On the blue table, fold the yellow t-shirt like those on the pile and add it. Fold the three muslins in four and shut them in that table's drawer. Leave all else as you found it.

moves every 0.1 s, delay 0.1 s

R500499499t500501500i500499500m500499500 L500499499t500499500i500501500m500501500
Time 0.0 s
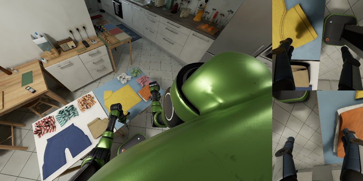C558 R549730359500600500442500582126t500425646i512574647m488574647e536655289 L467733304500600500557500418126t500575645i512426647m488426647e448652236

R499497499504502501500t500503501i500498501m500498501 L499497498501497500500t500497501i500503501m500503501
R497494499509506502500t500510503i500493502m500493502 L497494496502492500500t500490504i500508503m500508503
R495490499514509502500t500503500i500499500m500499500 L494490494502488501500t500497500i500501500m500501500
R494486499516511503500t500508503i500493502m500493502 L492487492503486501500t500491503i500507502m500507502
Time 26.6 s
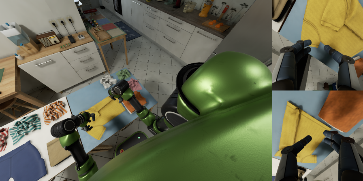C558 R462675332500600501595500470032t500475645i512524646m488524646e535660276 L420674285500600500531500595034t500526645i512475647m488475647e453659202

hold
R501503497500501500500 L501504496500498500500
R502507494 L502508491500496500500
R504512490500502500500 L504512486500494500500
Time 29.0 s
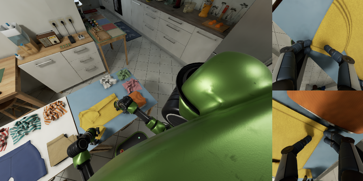C558 R467702320500600500593500463032t500475645i512524646m488524646e553658263 L425702266500600500508500600034t500526645i512475647m488475647e470651176

hold
L501500499
hold
R500501500 L501501499
R500503500 L500502500
R500504500 L500504500
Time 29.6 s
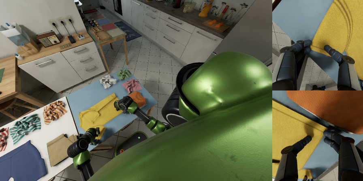C558 R467703320500600500593500463032t500475645i512524646m488524646e553658263 L425702266500600500508500600034t500526645i512475647m488475647e470651176

R500504499 L500504500t500498500i500502500m500502500
R500503499t500506499i500496499m500496499 L500503501t500496499i500503499m500503499
R499503500t500512496i500490497m500490497 Lt500489497i500509498m500509498
Rt500520492i500484495m500484495 L500502502t500481493i500515495m500515495
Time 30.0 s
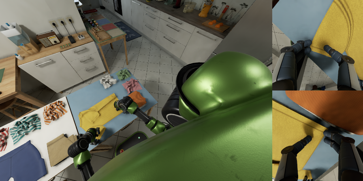C558 R467703320500600500593501463030t500476645i512523646m488524646e553658263 L425703266500600500508500600031t500525645i512477646m488476646e470651176

R498502501t500521490i500483494m500483494 L501501502t500478491i500518494m500518494
R498500501t500516493i500486496m500486496 L501500503t500483493i500515495m500515495
R498499501t500509497i500491498m500491498 L501499503t500490497m500510498
R498499500t500507499i500493499 Lt500495500i500506500m500506500
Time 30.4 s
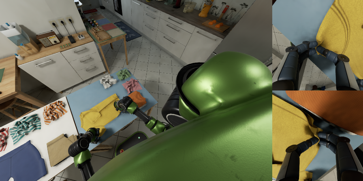C558 R467704321500600500593500463000t500494638i512509641m488509642e552658263 L425704267500600500508500600000t500505638i512492642m488491642e469651176

R498500500t500508498i500492498m500492498 L501500502m500506499
R497500501m500491497 L501500502
Rt500510496i500490496m500490496 L500500503t500495499i500506498m500507498
R497500501 L500500503
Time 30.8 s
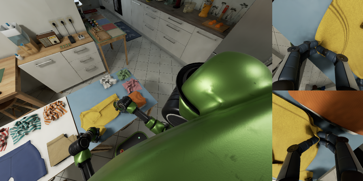C558 R466704321500600500593500463000t500495640i512508643m488509644e551658264 L425704268500600500508500600000t500505640i512493643m488492643e468651177

Rt500511495i500489496m500489496 L500500503t500492497i500508497m500509497
R498500501t500512494i500487495m500487495 L500500503t500489494i500512495m500512495
R498500501t500513494 L500500503t500488494i500513495m500513495
R498500501t500513493m500487494 L501500503t500487493i500513494m500514494
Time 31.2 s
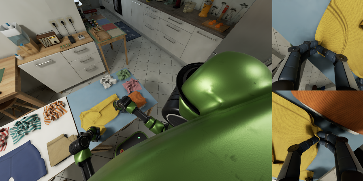C558 R465704321500600500593500463000t500495640i512508644m488508644e551659264 L425704269500600500508500600000t500504641i512493644m488492644e467652177

R498501500t500514493i500487494m500487494 Lt500486493
R498501500i500486494m500486494 L501500502i500513494
hold
Lm500514493
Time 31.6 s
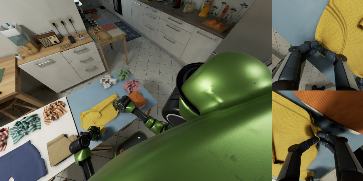C558 R464704322500600500593500463000t500495641i512508644m488508644e550659265 L425704270500600500508500600000t500504641i512494644m488493645e467652178

R500500500 L500499500t500486492m500515493
R500499500t500515492m500486493 L499497501
R500497501i500486494 L498493503
R499495502 L497489505
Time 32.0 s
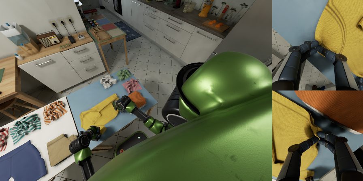C558 R464704322500600500593500463000t500495641i512507644m488508645e550659265 L425703270500600500508500600000t500504641i512494644m488493645e467652178

R499493503 L496485506
R498491503 L496484506
R498491503 L496484506
R498492502 L497485505
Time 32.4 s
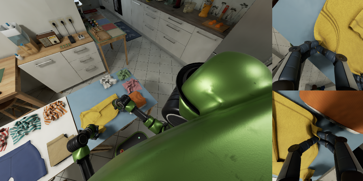C558 R464702322500600500593500463000t500495641i512507644m488507645e549659265 L424699272500600500508500600000t500504641i512494644m488493645e465653180

R499493502 L497488504
L498492503
hold
hold
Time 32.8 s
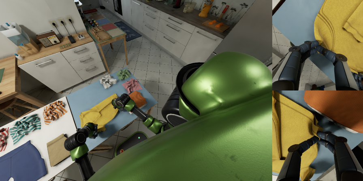C558 R463700323500600500593500463000t500495641i512507644m488507645e548659266 L423695274500600500508500600000t500504641i512494644m488493645e464654182

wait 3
R500499500500500499500 L498497502
R499499501499500499500 L495495505499499500500
R498498503498500499500 L492492509
R498497504498500499500 L490490512498498499500
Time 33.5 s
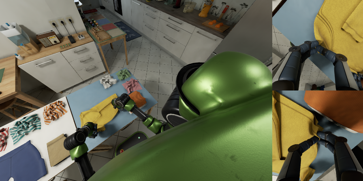C558 R463699323500600500593500463000t500495641i512507644m488507645e547659267 L422694274500600500508500600000t500504641i512495644m488493645e463655184

R497497505 L488488514
R497496505499500499500 L487486515498498499500
R497497505498500499500 L486486516498498499500
R497497505498500499500 L485486517
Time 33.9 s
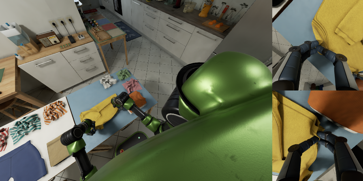C558 R462699325501600498593498463000t500495641i512507644m488507645e545659268 L419691279501600498506502600000t500504641i512495644m488493645e460657191

R497497505498500499500 L484487518498499499500
R497497506 L484488519498499499500
R497497506499500499500 L484491519498498499500
R497498506498500499500 L485493519
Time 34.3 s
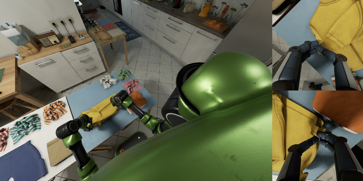C558 R461698327502600496593496463000t500495641i512507644m488507645e542660270 L413687285503600496505504600000t500504641i512495644m488493645e454659200

R497498506497500498500 L485496519498498498500
R497499506497500498500 L484499520497499498500
R496500507497500498500 L484502521496499498500
R496500507497500498500 L483504522496499498500
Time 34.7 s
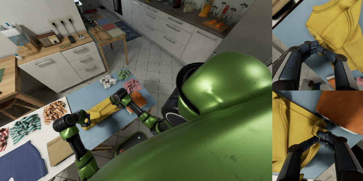C558 R460697329504600493593493463000t500495641i512507644m488507645e539660273 L408685291505600493503507600000t500504641i512495644m488493645e448660210

R496501508496500497500 L483505523497498498500
R496500508496500497500 L484505522497498498500
R496501507496500497500 L485506521497498498500
R496501507496500498500 L486507519496499498500
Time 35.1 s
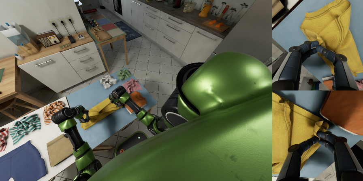C558 R458698331507599489593489464000t500495641i512507644m488507645e535660276 L403687299508599489501511599000t500504641i512495644m488493645e442659219

R497502506496500498500 L487508518496499498500
R496502506497500498500 L488510517496499498500
R497503506497500498500 L489512516496498498500
R497504506497500498500 L489513516496498498500
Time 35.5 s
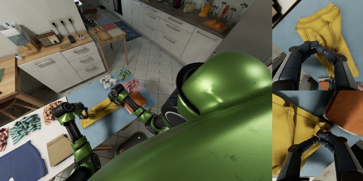C558 R457698334510598484592485464000t500495641i512507644m488507645e531659280 L398690305510598484500516599000t500504641i512495644m488493645e437658227

R497504506496500498500 L490514514497498498500
R497504505496500497500 L491513513497499498500
R497504504496500497500 L493512511497499499500
R498503503496500498500 L495509508496499499500
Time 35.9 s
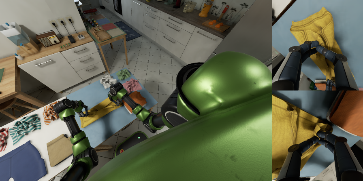C558 R456700336512597480592481465000t500495641i512507644m488507645e528659283 L395694310513597480499520598000t500504641i512495644m488493645e433656233

L497505505
L499502502499499499500
hold
hold
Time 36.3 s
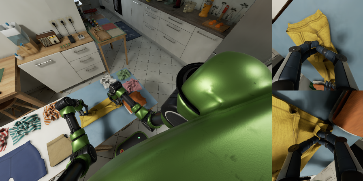C558 R455701336514596477591478466000t500495641i512507644m488507645e526658285 L394697312515596477498524597000t500504641i512495644m488493645e432654236

hold
Rt500514493m500487494
Rt500510496i500490496m500490496 Lt500489495i500510495m500512495
Rt500508497i500492497m500492497 Lt500500501i500501500m500502499
R500499500t500505498i500494497m500494497 Lt500509504i500493502m500494501
R500498500t500497502i500500499m500500499 L501498498t500511504i500492502m500493501
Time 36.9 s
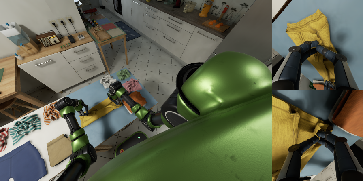C558 R455701336514596477591478466000t500495642i512508645m488508645e526658285 L393697312515596477498524597000t500504641i512494645m488493645e431654236

Rt500488503i500508501m500508501 Lt500516504i500487502m500489502
R500498500t500490504i500506502m500506502 L501498498t500507502i500494501m500495501
R500498500t500486503i500511502m500511502 L501498498t500507500i500493500m500493500
R500497500t500495501i500504501m500504501 L501497498t500502500i500498500m500497500
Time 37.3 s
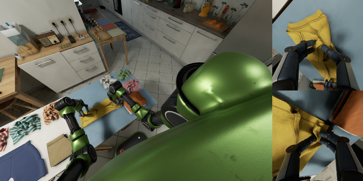C558 R455700337514596477591478466011t500486645i512513646m488513646e526658285 L394697312515596477498523597018t500519646i512483647m488484647e432654236

R500497500t500492500i500508500m500508500 L501497498t500506500i500493500m500493500
R500496500t500499500i500502500m500502500 L502496498t500502500i500497500m500497500
R500496501t500492500i500508500m500508500 Lt500507500i500493500m500493500
R500496501t500494500 L501496499
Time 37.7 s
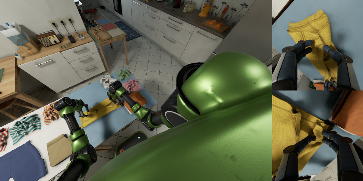C558 R455699337514596477591478466024t500479646i512520647m488520647e525658285 L394696311515596477498524597028t500523646i512478647m488478646e432654235

R499495502501500500500 L500494500501501501500
R498493503503499501500 L499492501503502502500i500498500
R497489505504499503500 L498489503504502503500
R496486507505499504500 L498486504505503503500
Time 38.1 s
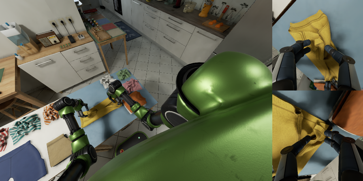C558 R454698338514597478592479466036t500473646i512526647m488526647e525658286 L394694312514597478499522598038t500528646i512474647m488473646e432655235

R495484508505499504500 L497483506506503503500
R495482509505498503500 L497481506506503502500
R495481508505498503500 L496481506506503502500
R497480506505498503500 L496481505505503502500
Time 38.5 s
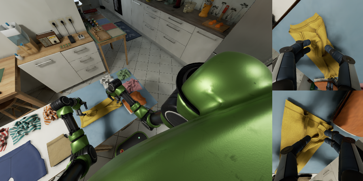C558 R453693341510598484593485466036t500473646i512526647m488526647e524658286 L392689314510598484501516599038t500528646i512473647m488473646e432655235

R499480503505498504500 L495481502505505503500
R502479500505497504500 L493481499505507503500
R505478499504496503500 L489481495505508502500
R508477499504496503500 L483481491505509502500
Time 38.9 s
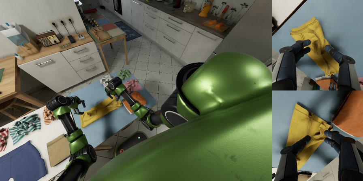C558 R452686342506599490594491468036t500473646i512526647m488526647e525658286 L390683315506599490507510599038t500528646i512473647m488473646e431654235

R510477499504496503500 L478481487504510502500
R512477498504496503500 L475482485504510502500
R512477498504496503500 L474483484504510502500
R512479498504496502500 L475484484504509502500
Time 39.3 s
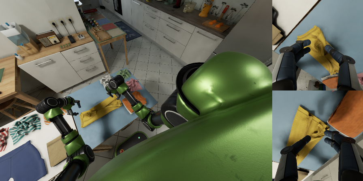C558 R455680342504600494596495472036t500473646i512526647m488526647e526658285 L384678312504600494516506598038t500528646i512473647m488473646e428654235

R510482499504496502500 L478486486505509502500
R508485499504496502500 L482488488505509502500
R506490499503497502500 L488492492503507502500
hold
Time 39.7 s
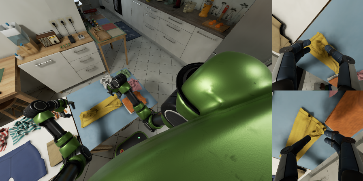C558 R458673342501600500597499477036t500473646i512526647m488526647e528658284 L375673307501600499528500596038t500528646i512473647m488473646e425653234

L499498498500502501500
hold
hold
R502502497t500502500i500498500m500498500 L504502499500498500500t500502500i500497500m500498500
R502504494t500505499i500496499m500496499 L507504498500495500500t500504500i500496500m500496500
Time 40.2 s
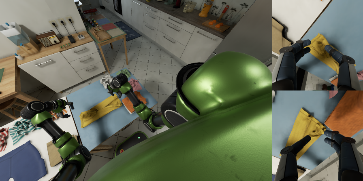C558 R459672342500600500597500478036t500473646i512526647m488526647e528659283 L374672306500600500530500595038t500528646i512473647m488473646e424653234

R503506490t500504500i500496500m500496500 L510506498500493500500t500505500i500494500m500494500
R504508488t500506498i500495499m500495499 L513507497500492500500t500503500i500497500m500496500
R505510486t500513495i500490497m500490497 L516509497500492500500t500505500i500495500m500495500
R506511485t500504500i500496500m500496500 L517511496500492500500
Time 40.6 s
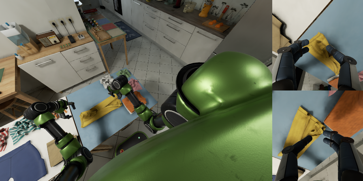C558 R459674340500600501597500478029t500477645i512523646m488522646e530659281 L376673306500600500525500597046t500532646i512469647m488469646e427654232

R505512484t500501500i500499500m500499500 L518512496501492500500t500506500i500494500m500494500
R506513483t500505499i500495499m500495499 L518513496500492500500t500503500i500496500m500497500
R506514483t500498501i500501501m500501501 L519514496500493500500t500506500i500494500m500494500
R506515484t500504499i500496499m500496499 L518514497500492500500t500504500i500496500m500496500
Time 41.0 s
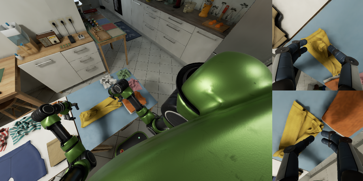C558 R460678335500600500597500478017t500483644i512517646m488517646e535660277 L382677305500600500516500599056t500537646i512464647m488464646e432657228

R505515485t500498503i500500502m500500502 L517515497500493500500t500507500i500494500m500493500
R504515486t500501502i500497501m500497501 L516515497500492500500t500504500i500496500m500496500
R504515487t500501502 L513514497500492500500t500506500i500494500m500494500
R504515489t500504500i500495500m500495500 L511515497500492500500
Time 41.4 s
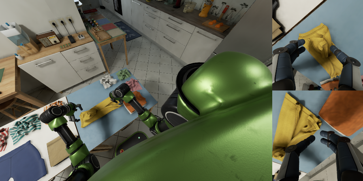C558 R462683330500600501597500478013t500485645i512515646m488515646e539660272 L388683304500600500506500600069t500544646i512458647m488458647e437658224

R503516491t500504498i500497499m500497499 L509515497t500504500i500495500m500495500
R502517492t500510496i500492497m500492497 L507516498500496500500t500504500i500496500m500496500
R501518494t500504500i500496500m500496500 L506517499
R502518494t500501502 L505517499501498500500t500503500i500496500m500497500
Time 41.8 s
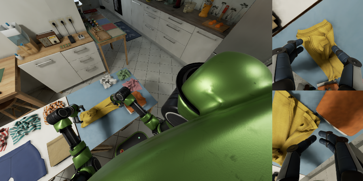C558 R463689327500600501597500478003t500490644i512510645m488510646e543660270 L391688303500600500499500600079t500549646i512453647m488452647e440659220

R502517496t500500503i500499502m500498502 L504518498501498500500m500497500
R502516496t500503501i500497501m500497501 L503517498500498500500t500502500m500498500
R501515497t500506497i500496498m500496498 L502516499500498500500
R501514497t500514493i500488495m500488495 L501515499
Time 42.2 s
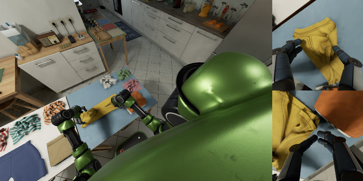C558 R463694325500600500597500478000t500493646i512507647m488506647e545659268 L392694303501600500497500600085t500551646i512449647m488449647e442659218

R501512498t500521487i500482491m500482491 L501515499
R501511498t500515492i500487494m500487494 L501514499
R501509499t500507497i500494498m500494498 L501512499
R501507499t500500501i500500501m500499500 L501509499
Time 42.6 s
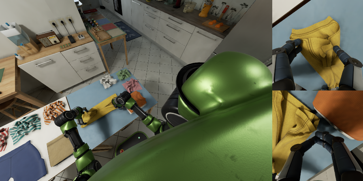C558 R463699325500600500597500478000t500498643i512502645m488502645e546659267 L392699303501600500496500600086t500552646i512449647m488449647e443659217

Rt500499501i500501501m500501501 L500505499
R501502499m500501500
L500501500
hold
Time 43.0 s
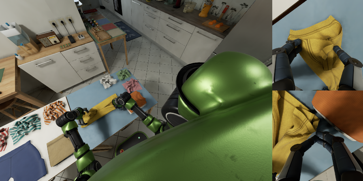C558 R463701325500600500597500478000t500496645i512504646m488504647e547659266 L392702303501600500496500600086t500552646i512449647m488449647e443659217

Rm500499499
hold
Ri500499499
hold
hold
Lt500499499
Rm500498500
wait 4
Rm500499499 Lt500500501
hold
hold
hold
R500500500 L500501499
R500500501 L500502499
R499500502 L500503499
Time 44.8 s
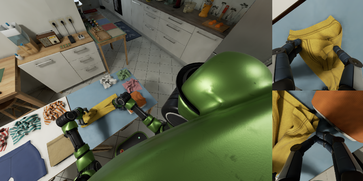C558 R463701325500600500597500478000t500496645i512504646m488504646e547659266 L392702303501600500496500600086t500552646i512449647m488449647e443659217

R498500502 Lt500502500i500498500m500498500
R498500503 L499502501500497500500
R498500504 L497502502500494500500t500504500i500497500m500496500
R498499505 L497502503499492500500t500504500m500496500
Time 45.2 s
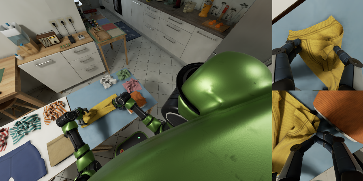C558 R463701326500600500597500478000t500496645i512504646m488504646e546659267 L392702303501600501495499600088t500553646i512448647m488448647e443659217

R497499506 L497502503499493500500t500505500i500496500m500495500
R496500508t500510495i500492496m500491496 L497502503499493500500t500505500m500495500
R496500509t500518489i500485492m500485492 L497502502499494500500t500506500i500495500m500494500
R496500510t500522486i500482490m500482490 L497501501499494500500t500506500i500495499
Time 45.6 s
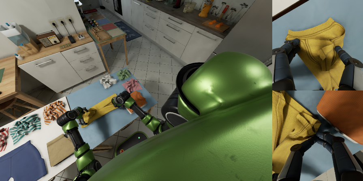C558 R462701328500600500597500478000t500497644i512504646m488504646e544660269 L391702305501600501487500599096t500557646i512444647m488444647e443659218

R496499510t500520488i500483491 L497501501499494501500t500507499i500494499m500494499
R496499510500499500500 L497501501500494500500
R495499510 L497501502500495500500t500506499m500495499
R495499510 L497501502500495500500i500499501
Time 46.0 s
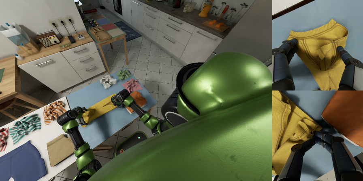C558 R460701331500600500598500478000t500500642i512502645m488502645e541660271 L390703305500600500481500598108t500563645i512439646m488438646e442659218

R496500510 L498501501499495500500t500505500i500498500m500495500
R496500509 L498501501499494500500i500499500
R497499509 L497501501499494500500t500504500i500497500m500496500
R497499508 L497501502500494500500i500497500m500501500
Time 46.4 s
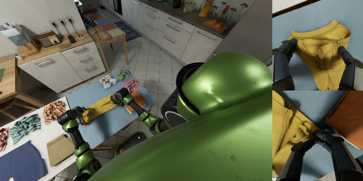C558 R459701335500600500598500478000t500500642i512502645m488502645e539660273 L389703306500600500475500597116t500568645i512437647m488433646e442659218

R497500507 L497500501500495500500t500503500i500495500m500501501
R497500506 L498500501500496500500i500496500
R498499505
Lt500500501i500498500
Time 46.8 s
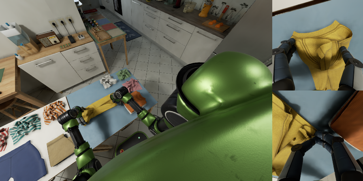C558 R458701337500600500598500478000t500500642i512502645m488502645e537660275 L388703306500600501470499595121t500571645i512433647m488433647e442659219

Lt500496501i500502500m500502500
Lt500491502i500506501m500505501
L500501499499500500500t500486503i500511502m500509502
Lt500485503i500511502m500510502
